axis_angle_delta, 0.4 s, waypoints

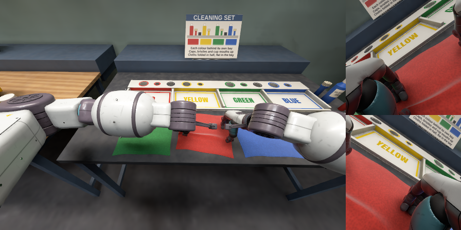R 593 -256 21, 2 -1 -100, 100 -8 2, 55, tips 21 19 153, 29 93 154, 6 95 154. L 608 -58 19, 2 0 -100, -100 8 -2, 21, tips 23 -42 149, 30 -80 153, 6 -88 153. Base. Head 0 46. Camera 240 0 502, 70 0 -72, 0 -100 0

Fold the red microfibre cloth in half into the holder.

right position: 0.1 0.0 -0.2; rotation: -0.24 -0.97 0.00 0.3; gripper: 5.3; thumb: 0.0 0.2 0.0; index: 0.0 0.1 0.0; middle: 0.0 0.0 0.0
left position: 0.0 0.0 -0.4; rotation: 0.05 1.00 0.06 0.8; gripper: 2.8; thumb: -0.2 0.7 0.3; index: 0.0 -0.2 0.1; middle: 0.0 0.3 0.1
base: 0.0 0.1 0.1
head: 0.1 0.0
